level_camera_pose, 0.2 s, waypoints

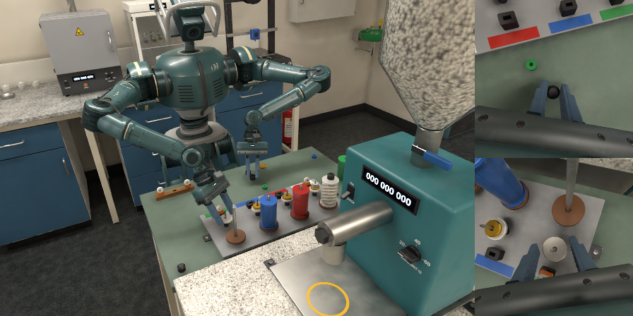R -71 659 801, 40 87 -29, -58 0 -82, 50. L 21 672 1047, -5 87 -49, -100 0 9, 21. Base. Camera 709, -3 50 87, 100 5 0
R482665450540587471442500418050 L505668512495587451400500509021 B500500500

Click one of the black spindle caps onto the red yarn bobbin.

R482663450 L508662507495587451400500509000
